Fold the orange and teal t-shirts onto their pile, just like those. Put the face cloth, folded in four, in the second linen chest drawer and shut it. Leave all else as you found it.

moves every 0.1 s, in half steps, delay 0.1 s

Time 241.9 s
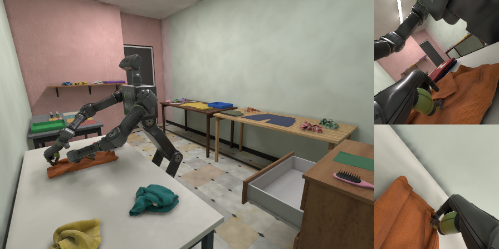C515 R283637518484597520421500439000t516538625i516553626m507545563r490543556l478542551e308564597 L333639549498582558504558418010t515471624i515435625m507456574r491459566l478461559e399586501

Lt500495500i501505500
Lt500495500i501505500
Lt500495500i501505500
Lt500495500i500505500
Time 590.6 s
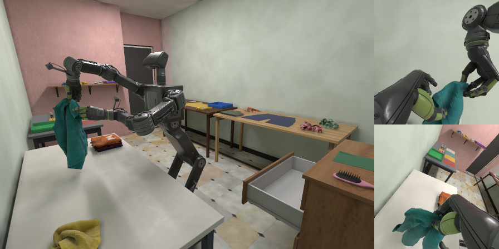C515 R334535509489598482452511587000t513539624i522551626m502550626r488547621l472549610e369494570 L350548501402509517519540590039t515490624i515416626m506456574r490460566l478461560e451555458

L488488504e492506506
L497492502
hold
hold
hold
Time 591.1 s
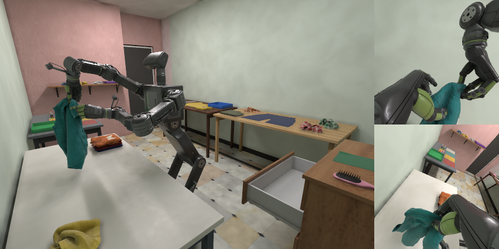C515 R334535509489598481452511587000t513539624i522551626m502550626r488547621l472549610e369494570 L348546501402509517519540590039t515490624i515416626m506456574r490460566l478461560e449556460

hold
hold
L500498500
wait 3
L502500503
hold
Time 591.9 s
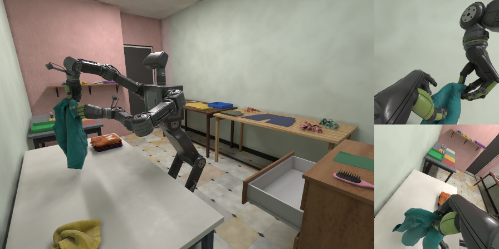C515 R334535509489598481452511587000t513539624i522551626m502550626r488547621l472549610e369494570 L348546501402509517519540590039t515490624i515416626m506456574r490460566l478461560e449556460

L500498503t500493500i500504500
L498496504e498508504
L496498505i500504500e498514507
Lt500496500i500505500
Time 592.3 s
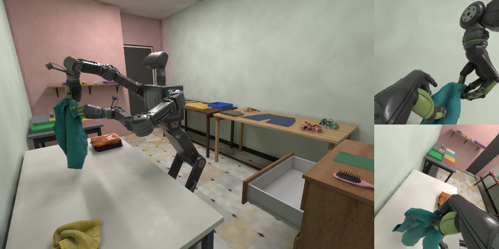C515 R334535509489598481452511587000t513539624i522551626m502550626r488547621l472549610e369494570 L348546501402509517519540590035t515487624i515418626m506456574r490460566l478461560e449557460

L501498502500498500500i500505500
Lt500497500i500505500
Lt500497500i500506500
Lt500496500i500506500
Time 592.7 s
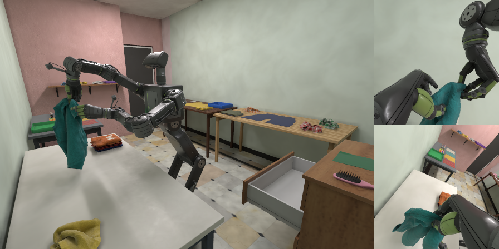C515 R334535509489598481452511587000t513539624i522551626m502550626r488547621l472549610e369494570 L347546501402509516518540590027t515482624i515423626m506456574r490460566l478461560e449558460

Lt500496500i500506500
Lt500496500i500507500
Lt500496500i500507500
Lt500496500i500507500
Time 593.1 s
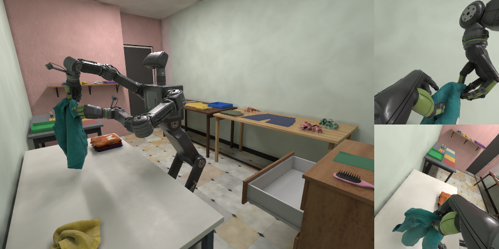C515 R334535509489598481452511587000t513539624i522551626m502550626r488547621l472549610e369494570 L347546501402509516518540590018t515477624i515432626m506456574r490460566l478461560e449558460

Lt500495500i501507500
Lt500495500i501507500
Lt500495500i501507500
Lt500495500i501507500
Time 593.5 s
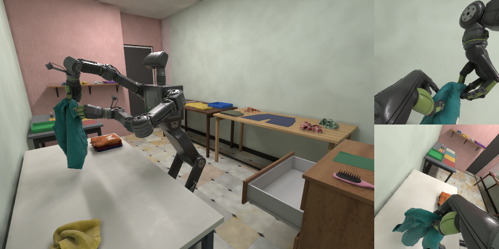C515 R334535509489598481452511587000t513539624i522551626m502550626r488547621l472549610e369494570 L347546501402509516518540590008t515472625i516440626m506456574r490460566l478461560e449558460

Lt500495500i501507499
Lt500495500i501508498
Lt500495500i501506498
Lt500495500
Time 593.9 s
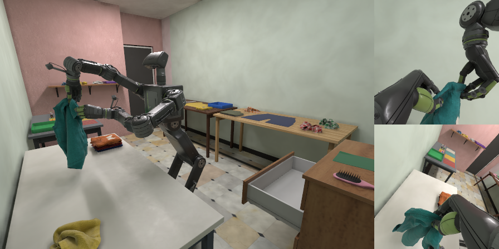C515 R334535509489598481452511587000t513539624i522551626m502550626r488547621l472549610e369494570 L347546501402509516518540590000t515466625i517449625m506456574r490460566l478461560e449558460

Lt500494499i500503499
Lt500493499
Lt500492499
Lt501493498
Lt503478491i504520491m500500498r500500498l501500498
Lt505465482i507533481m500500497r500500497
Lt506460478i509538476m500500497r500500497l501500497
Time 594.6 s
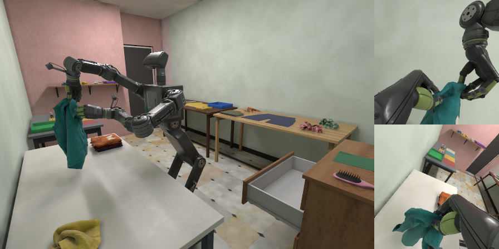C515 R334535509489598481452511587000t513539624i522551626m502550626r488547621l472549610e369494570 L347546501402509516518540590000t515462625i517449625m506456574r490460565l479461559e449558460

Lm500500497r500500497
Rt507539479 Lm500500497r500500497l501500498
Rt505528486i497484492m503495496r499506501l499505501 Lm500500497r500500497l500500498
Rt503503497i499506500m502510500r499515501l498514501 Lm500500497r500500497l500500498
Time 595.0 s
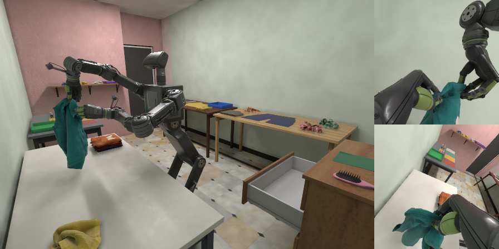C515 R334535509489598481452511587000t513539624i522551626m502550626r488547621l472549610e369494570 L347546501402509516518540590000t515462625i517449625m506456570r490460562l479461556e449558460

Rt501482500i498519500m501518500r499524501l500525500 Lm500500497l500500498
Rt501477501i496523500m501520500r501517500 Lm500500497r500499497l500499498
Rt500478502i498519499m501515500r501509499l501510499 Lm500500497l500499498
Rt500491500i499508499r501506499l501505499 Lm500500497l500499498
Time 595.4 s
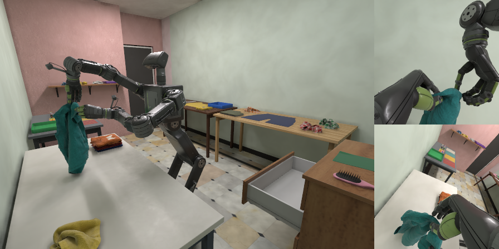C515 R334535509489598481452511587015t515532624i522563626m503563626r486566623l471568611e369494570 L347546501402509516518540590000t515462625i517449625m506456566r490460559l479460554e449558460

Rt500499500 Lm500499498r500499499
Rt500501500i500499500 Ll500499499
Lr500498499
hold
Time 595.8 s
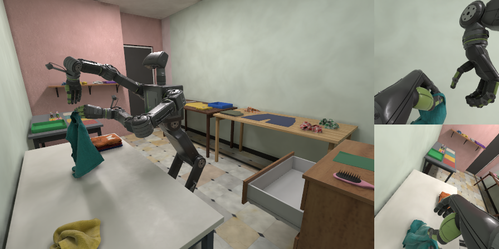C515 R334535509489598481452511587041t515519624i521575625m504574625r488574622l472576609e369494570 L347546501402509516518540590000t515462625i517449625m506455563r490459557l478459551e449558460

hold
hold
hold
hold
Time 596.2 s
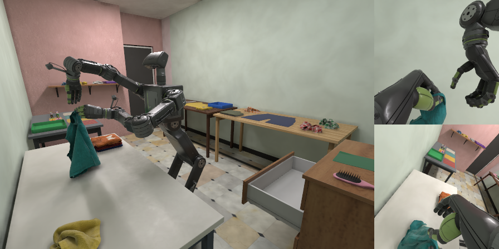C515 R334535509489598481452511587040t515519625i521574625m504574625r488574622l472577609e369494570 L347546501402509516518540590000t515462625i517449625m506455563r490457556l478458551e449558460

hold
R497494512t500497500i500503500m500503500r500504500l500504500 L506492498498502497500
R488488521t500490500i500510500m500510500r500510500l501507500 L511486492495502494500e517498490
R484484526 L515482489496502491500e521496487
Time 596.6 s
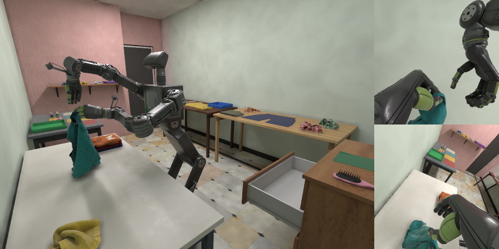C515 R333535510489598482452511587041t515519625i521575625m504575625r488575622l472577609e369493571 L347546501402510517519540589000t515462625i517449625m506455563r490457556l478458551e449557460

R486486528r500506500l501505500 L515484489495504489500e522492486
R487488529l500504500 L516480488495504489500e524482482
R485490531 L516480488495504489500
R485490531 L516480488493504488500
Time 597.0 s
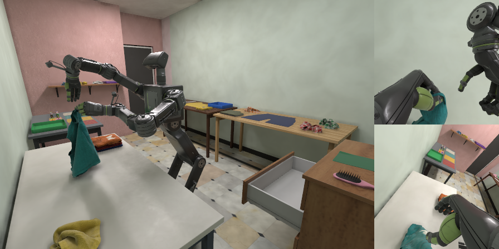C515 R330532515488598481452511587060t515509625i521584625m504584625r488585622l473586609e367492576 L350543498403518518524542587000t515462625i517449625m506455563r490457556l478458551e454555457

R485490531 L518480487493502488500
R487492529 L519476486493504488500
R490494527 L521476485492504486500
R495496524 L521476485492504486500
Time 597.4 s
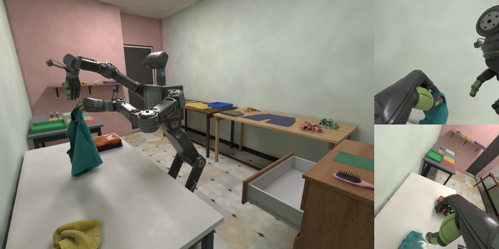C515 R326531521489598481452511587060t515509625i521584625m504584625r488585622l473587609e364490581 L354539495406528520531544585000t515462625i517449625m506455563r490457556l478458551e459549453

R497496520498500501500 L521476485494504485500
R502498513495494504500e501484524 L520474483494504485500
R507498512490486507500e502474540 L521472482491506484500
R509502513484480509500e494480556 L523474483491506484500
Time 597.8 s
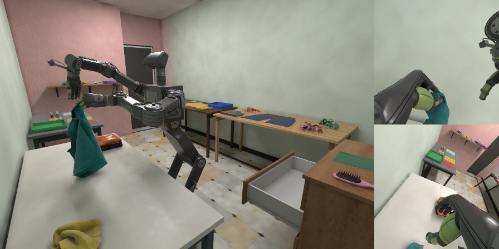C515 R325530525488597480450512586060t515509625i521584625m504584625r488585622l473587609e363488587 L358535491410539521538544581000t515462625i517449625m506455563r490457556l478458551e466541450

R511508515481474511500e486490565 L523474483493504483500
R511512515481472511500 L521474482493504483500
R511516515481474511500 L520474483493504483500
R513522515479472513500 L520474480493504483500i508537476e533456498
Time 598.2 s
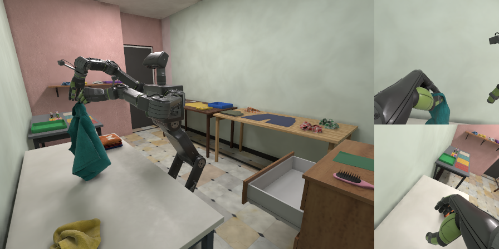C515 R327532527485593465435517574060t515509625i521584625m504584625r488585622l473587609e361485601 L363530486416550522546543577000t515462625i517449625m506455563r490457556l478458551e473532448

R515524514479472513500e474526569 L523472481493506483500t505459478e532460499
R516528515479472513500e475532568 L523472481490506483500e528468502
R517532517481474511500e480532564 L521474482491504484500i508538476e524472502
R517538520481474511500e483534565 L521474482493504483500
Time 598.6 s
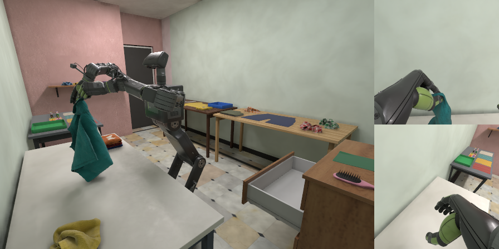C515 R330537528486585449419520556060t515509625i521584625m504584625r488585622l473587609e356490616 L368525482424562521555542573000t515462625i517449625m506455563r490457556l478458551e480524448

R517540517481472511500e483538562 L521472482493504483500
R519544516481474511500e484542559 L521474482493504483500
R520546517481474511500e487548557 L521476482493504483500i508538475
R520546517481474511500e489554555 L521476485492506486500
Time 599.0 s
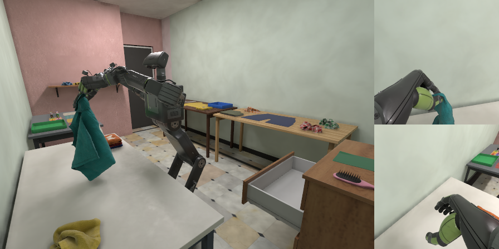C515 R334546531491575435408519535060t515509625i521584625m504584625r488585622l473587609e352498629 L372520477433572520562538569000t515462625i517450625m506455563r490457556l478458551e484518449

R520548517483474510500e490558554 L521476485492506486500
R520550517483476510500e491566549 L521476485494504485500t505459477
R519552516483478510500e493576548 L518476484494504485500
R519550516484478509500e499578546 L517478485492504486500
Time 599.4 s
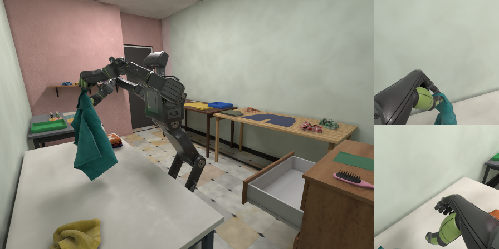C515 R339556534499565424402516515060t515509625i521584625m504584625r488585622l473587609e350510641 L377516473442580518568535564000t515462625i517450625m506455563r490457556l478458551e487515450

R519550516484480509500 L517480485493504488500
R521550515485480511500 L518480487495504489500
R521550515485480511500e512562541 L518480487495502489500
R519546513487482509500 L516482488495502489500
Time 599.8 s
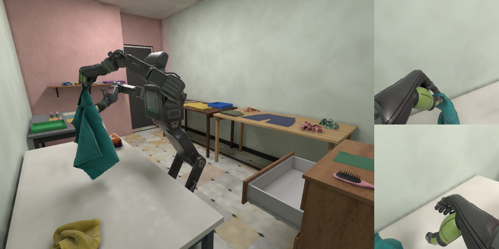C515 R342566537506557418401510500060t515509625i521584625m504584625r488585622l473587609e351525651 L380512470450585516573531561000t515462625i517450625m506455563r490457556l478458551e487512451

R517544513489484508500 L515484489495504489500
R517542510488484507500e515542524 L515484489495504489500e497492502
R515540511489486505500 L513484491496502491500e495490504
R510524507494492505500 L509490496e497492502
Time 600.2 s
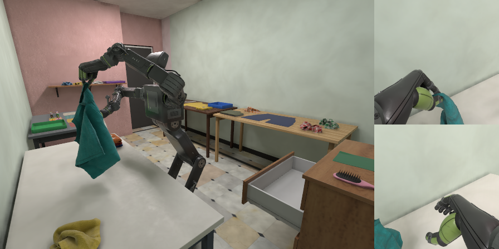C515 R347577539516549414401503484060t515509625i521584625m504584625r488585622l473587609e354536657 L384509467458590514577527558000t515462625i517450625m506455563r490457556l478458551e487509451

L504496499
R503498500
hold
hold
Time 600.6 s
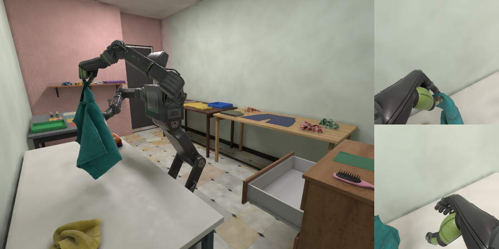C515 R348580540518546413402500480060t515509625i521584625m504584625r488585622l473587609e355538659 L384507466460591513578526557000t515462625i517450625m506455563r490457556l478458551e486509452

hold
R503496500
hold
R503498498
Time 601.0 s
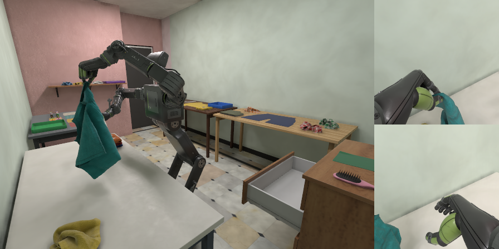C515 R348581540518547413402501480060t515509625i521584625m504584625r488585622l473587609e355538659 L384508466460591513578526557000t515462625i517450625m506455563r490457556l478458551e486509452

R502498499
hold
hold
hold
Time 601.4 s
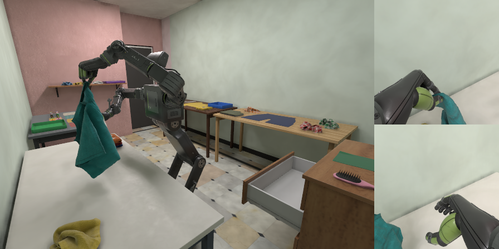C515 R348580540518547413402501480060t515509625i521584625m504584625r488585622l473587609e355538658 L384508466460591513578526557000t515462625i517450625m506455563r490457556l478458551e486509452

hold
hold
hold
hold
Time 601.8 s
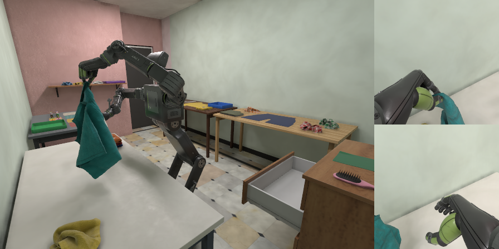C515 R348580540518547413402501480060t515509625i521584625m504584625r488585622l473587609e355538658 L384508466460591513578526557000t515462625i517450625m506455563r490457556l478458551e486509452

hold
hold
hold
hold
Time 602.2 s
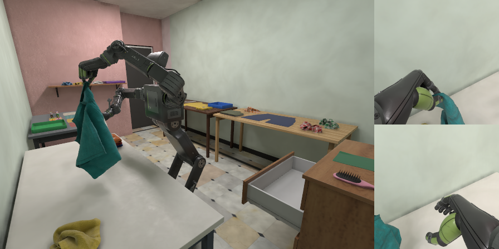C515 R348580540518547413402501480060t515509625i521584625m504584625r488585622l473587609e355538658 L384508466460591513578526557000t515462625i517450625m506455563r490457556l478458551e486509452

hold
hold
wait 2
R505504496500496500500 L500498503500508500500
R507508490499492498500 L497496502500514500500
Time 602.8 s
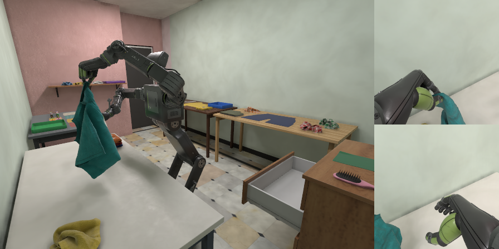C515 R348580540518547413402501480060t515509625i521584625m504584625r488585622l473587609e355538658 L384508466460591513578526557000t515462625i517450625m506455563r490457556l478458551e486509452

R507512485499490498500e496516491 L496496501500518500500
R507512482497490500500 L494496502500520500500
R508514484497490500500 L495496504500522500500
R508514484497490500500 L494496505500524500500
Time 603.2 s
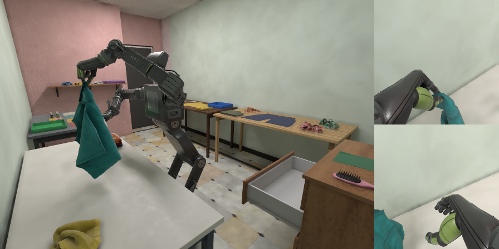C515 R350583537523546414403501475060t515509625i521584625m504584625r488585622l473587609e354541657 L383507467462591517583526549000t515462625i517450625m506455563r490457556l478458551e485510451

R509516481497488500500e495524486 L494496505500526500500
R510518480497488500500e496530488 L494496505500526500500
R510518480499488498500e495526486 L492496503500528500500
R511518477499486498500e494526482 L491496504500530500500
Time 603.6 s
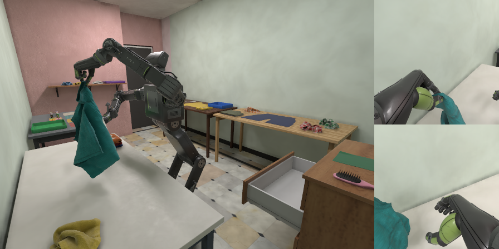C515 R352587533531543416406501466060t515509625i521584625m504584625r488585622l473587609e353545654 L381507468466591525592526531000t515462625i517450625m506455563r490457556l478458551e483512451

R511520477497486500500e495528484 L491496504500530500500
R511520477497486500500e497532482 L490494507500530500500
R509520479496486498500e499534481 L490496507500530500500
R511520477496486498500e499534481 L492496506500530500500
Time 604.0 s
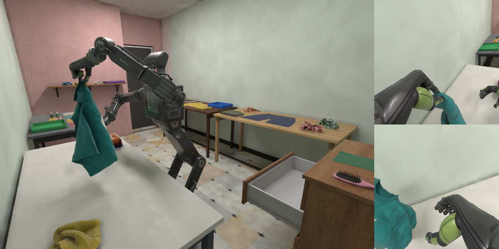C515 R354591528541542419410501456060t515509625i521584625m504584625r488585622l473587609e352551650 L379507469473591532596526510000t516462625i517450625m506455563r490457556l478458551e477513451

R511520477497486500500e499532478 L491496504500530500500
R509520476497486500500e498530477 L489496505500530500500
R509518476497486500500e498528477 L489496505500530500500
R511518477496486498500e497524472 L490496507500530500500
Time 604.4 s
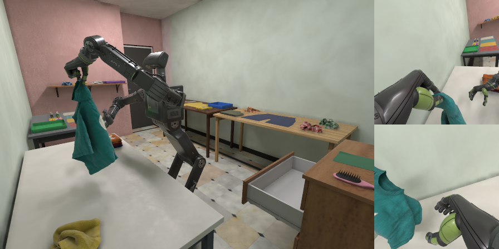C515 R356596522550539423416501446060t515509625i521584625m504584625r488585622l473587609e351558646 L377506470480591537596526488000t516462625i517450625m506455563r490457556l478458551e469514452

R512518479496488498500e497520475 L492494506500528500500
R510518480499488498500e497518472 L492496506500526500500
R510518480499488498500e497518472 L492496506500526500500
R509514481497488500500 L494494505498524501500
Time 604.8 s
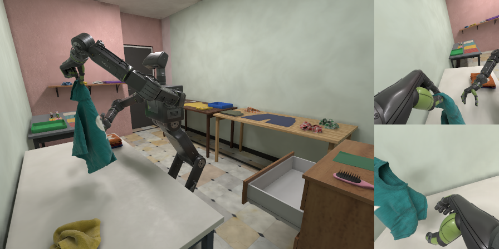C515 R359601518558537427421501438060t515509625i521584625m504584625r488585622l473587609e351563641 L374506471489591541591526468000t516462625i517450625m506455563r490457556l478458551e460513455

R510514483497490500500 L494496505498522501500
R508512484497492500500 L495496506500522500500
R508512487498492501500 L495496506499520498500
R506510488500492500500 L496496505499516498500
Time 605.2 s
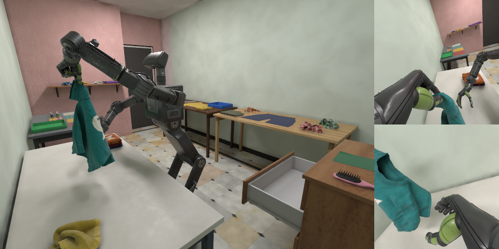C515 R360604514564535431426500432060t515509625i521584625m504584625r488585622l473587609e351566636 L372505471495591542584526453000t516462625i517450625m506455563r490457556l478458551e451511460

R504504492 L500498503500510500500
R503500498
hold
hold
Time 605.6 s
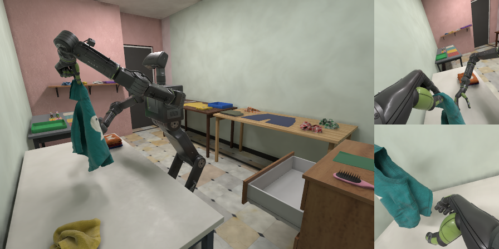C515 R361606512566535433429500430060t515509625i521584625m504584625r488585622l473587609e350566633 L371505472499591542580526446000t516462625i517450625m506455563r490457556l478458551e446509463

hold
hold
L504498502
hold
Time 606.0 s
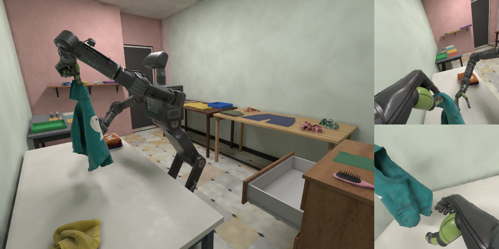C515 R361606512566535433429500430060t515509625i521584625m504584625r488585622l473587609e350566633 L372505472499591542580526446000t516462625i517450625m506455563r490457556l478458551e446509463

hold
hold
hold
hold
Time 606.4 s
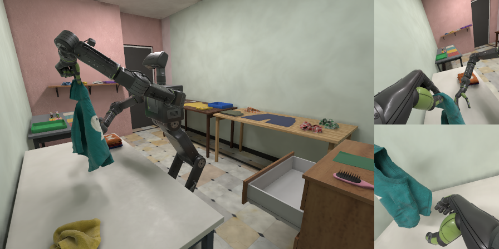C515 R361606512566535433429500430060t515509625i521584625m504584625r488585622l473587609e350566633 L372505472499591542580526446000t516462625i517450625m506455563r490457556l478458551e447509463

hold
hold
hold
hold
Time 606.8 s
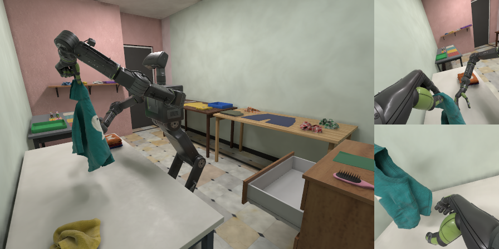C515 R361606512566535433429500430060t515509625i521584625m504584625r488585622l473587609e350566633 L372505472499591542580526446000t516462625i517450625m506455563r490457556l478458551e447509463

hold
hold
hold
hold
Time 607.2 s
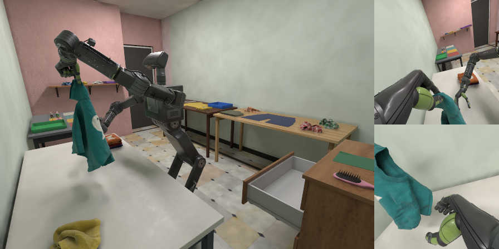C515 R361606512566535433429500430060t515509625i521584625m504584625r488585622l473587609e350566633 L372505472499591542580526446000t516462625i517450625m506455563r490457556l478458551e447509463

hold
R503500488499492498500t500495500i500505500m500505500r500505500l500502500e499508481
R507504472498486497500e497512462
R510510463498482497500l500503499e494510448
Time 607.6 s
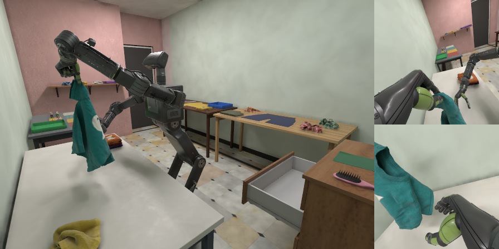C515 R361606510569534436432501427065t515507625i521587625m504587625r488587622l473589609e350567632 L372505472499591542580526446000t516462625i517450625m506455563r490457556l478458551e447509463

R509510459496480495500l500503499
R510510456496478495500
R510510453496476495500
R513512451496476495500
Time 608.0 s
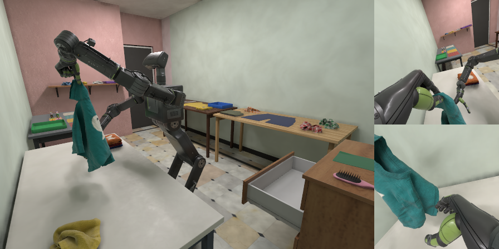C515 R363608502578530445442501419070t515504625i521589625m504589625r488589622l473591609e349569620 L372505472499591542580526446000t516462625i517450625m506455563r490457556l478458551e447509463

R512512449496476495500
R512512449496476495500
R513512451496476495500
R511510455498478497500
